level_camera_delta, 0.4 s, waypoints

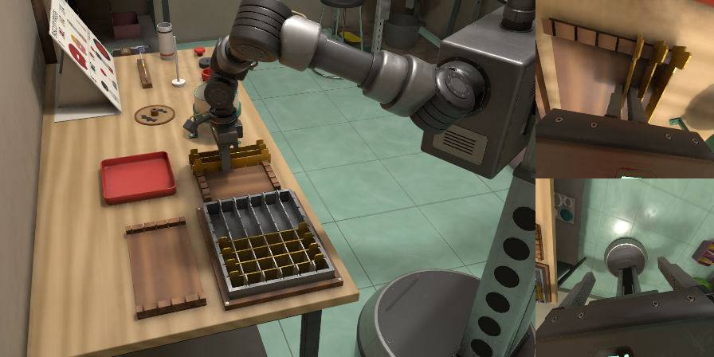R 338 493 1450, 0 100 0, 68 0 73, 110. L -104 799 1186, 0 100 0, -27 0 96, 11. Camera 826, 0 58 81, 100 0 0

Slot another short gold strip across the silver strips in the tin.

R500500500 L500499500500500500489
